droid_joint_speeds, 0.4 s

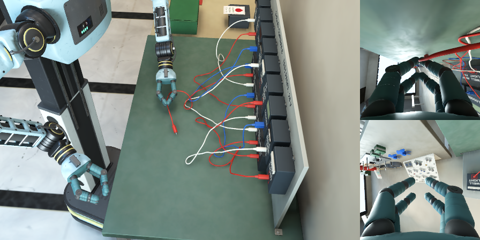R joints 22 99 -90 136 -45 -70 45, 354 -421 226, 87 -32 -37, 35 94 0, 18, tips 19 -17 131, 19 17 131, -19 17 131, -19 -17 131. L joints 14 62 -77 105 16 8 -75, 316 113 61, 37 -76 -53, 90 44 0, 0, tips 19 5 132, 19 -8 133, -19 -6 132, -19 4 133. Torso joints 899. Base. Camera 749 -775 1112, -25 59 -76, 92 39 0

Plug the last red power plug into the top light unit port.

[0.00, 0.00, 0.00, 0.00, 0.00, 0.00, 0.00, 0.84, 0.000, 0.000, 0.000, 0.000, 0.000, 0.000, 0.000, 0.000, 0.000, 0.000, 0.000, 0.000, -0.09, -0.03, 0.01, -0.21, -0.03, 0.20, -0.03, 1.00, 0.000, 0.000, 0.000, 0.000, 0.000, 0.000, 0.000, 0.000, 0.000, 0.000, 0.000, 0.000, 0.000, 0.000, 0.000, 0.000]
